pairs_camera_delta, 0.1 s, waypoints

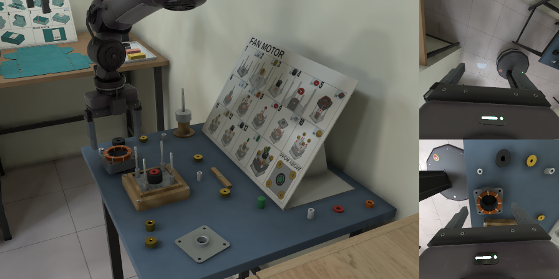R -222 -4 1029, 0 89 46, 83 -25 49, 100. L -517 -402 1301, 0 89 45, 66 34 -67, 110. Base. Camera 546, 0 -89 -46

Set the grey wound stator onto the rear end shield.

R: position x=+1 y=+0 z=+0 rotation rx=+0.1 ry=+0.0 rz=+0.1 | L: position x=+0 y=+0 z=+0 | base forward=+0 left=+0 turn_left=+0.0
